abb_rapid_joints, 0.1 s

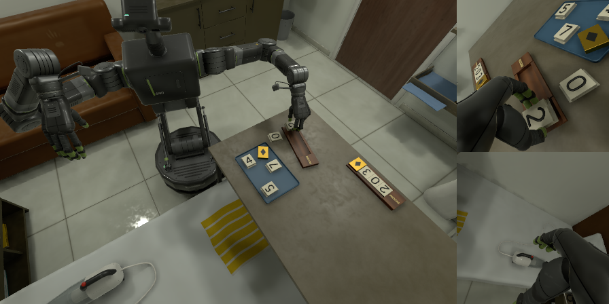R joints 111 54 -46 115 -96 115 -126, 436 -253 309, 0 0 -100, 100 0 0, 96, tips 15 -12 123, 21 106 124, 4 106 125, -13 107 122, -28 104 102. L joints 128 120 -106 117 83 -65 -1, 338 536 43, 0 -1 -100, -100 -3 0, 39, tips 16 -19 124, 24 -73 125, 7 -74 125, -10 -43 56, -22 -42 51. Torso joints 160. Base. Camera 918 94 849, -52 12 -84, 23 97 -1
T_ROB_R: MoveAbsJ [111.0,53.8,-46.3,115.3,-96.1,115.3,-125.9], vmax, fine, tool0;
T_ROB_R: g_MoveTo 96.0;
T_ROB_R: Set_thumb [15.0,-12.0,123.1];
T_ROB_R: Set_index [21.1,105.6,124.2];
T_ROB_R: Set_middle [4.0,106.3,125.3];
T_ROB_R: Set_ring [-12.5,106.7,121.6];
T_ROB_R: Set_little [-28.1,104.4,102.2];
T_ROB_L: MoveAbsJ [128.0,119.9,-106.1,116.5,82.6,-65.3,-0.9], vmax, fine, tool0;
T_ROB_L: g_MoveTo 39.4;
T_ROB_L: Set_thumb [15.5,-19.2,124.3];
T_ROB_L: Set_index [23.6,-73.5,125.5];
T_ROB_L: Set_middle [6.6,-73.8,124.9];
T_ROB_L: Set_ring [-10.5,-43.2,55.6];
T_ROB_L: Set_little [-22.1,-41.7,50.5];
Set_torso [160.1];
Set_base [0.0,0.0,0.0];

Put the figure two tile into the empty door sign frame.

T_ROB_R: Set_thumb [14.9,-12.0,123.1];
T_ROB_L: MoveAbsJ [127.9,119.6,-106.2,116.6,82.5,-65.2,-0.6], vmax, fine, tool0;
T_ROB_L: g_MoveTo 24.3;
T_ROB_L: Set_thumb [16.8,-32.5,122.2];
T_ROB_L: Set_index [22.8,-65.7,124.2];
T_ROB_L: Set_middle [6.4,-68.9,123.7];
T_ROB_L: Set_ring [-10.7,-43.5,55.4];
T_ROB_L: Set_little [-21.7,-41.7,50.5];
Set_base [0.0,-0.1,0.0];
